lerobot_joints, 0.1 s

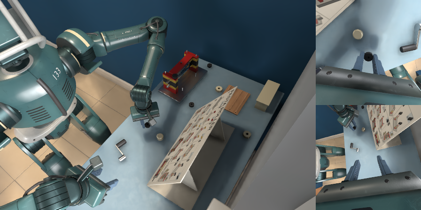R joints 102 45 -87 97 -56 75 -40, 458 -90 278, -7 57 -82, 100 5 -5, 50. L joints 91 59 -107 128 -100 77 28, 345 218 60, 1 0 -100, -68 -74 -1, 25. Torso joints 328. Base. Camera 764 -178 950, -40 45 -80, 81 59 -7
{"right_j1.pos": 101.7, "right_j2.pos": 44.6, "right_j3.pos": -86.8, "right_j4.pos": 96.6, "right_j5.pos": -56.2, "right_j6.pos": 75.0, "right_j7.pos": -39.6, "right_grip.pos": 46, "left_j1.pos": 91.0, "left_j2.pos": 59.1, "left_j3.pos": -107.3, "left_j4.pos": 128.1, "left_j5.pos": -100.4, "left_j6.pos": 76.7, "left_j7.pos": 27.5, "left_grip.pos": 22, "t1.pos": 328.0, "forward.pos": 0.0, "left.pos": 0.0, "turn_left.pos": 0.0}

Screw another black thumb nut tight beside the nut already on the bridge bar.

{"right_j1.pos": 101.7, "right_j2.pos": 44.5, "right_j3.pos": -86.8, "right_j4.pos": 96.6, "right_j5.pos": -56.2, "right_j6.pos": 75.1, "right_j7.pos": -39.5, "right_grip.pos": 46, "left_j1.pos": 92.7, "left_j2.pos": 68.1, "left_j3.pos": -105.7, "left_j4.pos": 131.3, "left_j5.pos": -98.3, "left_j6.pos": 79.5, "left_j7.pos": 37.2, "left_grip.pos": 12, "t1.pos": 328.0, "forward.pos": 0.0, "left.pos": 0.0, "turn_left.pos": 0.0}
